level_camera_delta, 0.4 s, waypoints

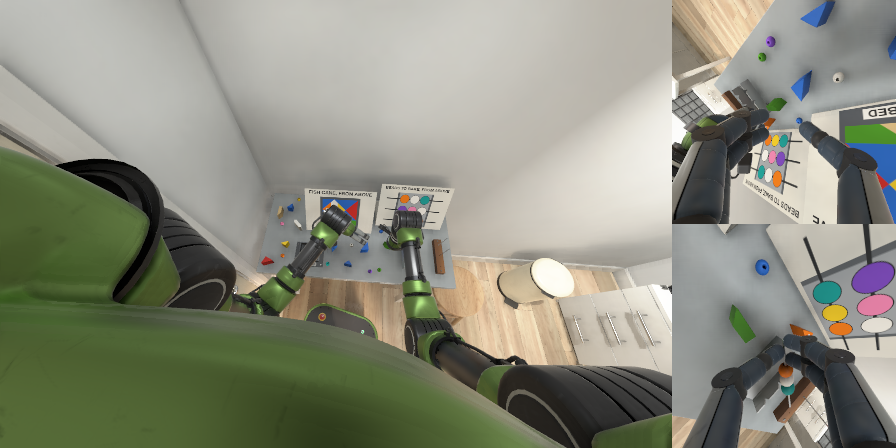R 268 878 356, 33 87 36, 53 -49 70, 0, tips 0 -8 146, 12 8 147, -12 8 147. L 92 812 341, 60 80 -4, -59 47 65, 33, tips 0 26 146, 12 -25 147, -12 -24 147. Base. Camera 957, 0 90 44, 100 0 0

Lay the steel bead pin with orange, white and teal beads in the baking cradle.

R513514490530448486501t500505498i500496498m500495498 L500500500500500500501i500500500m500499500
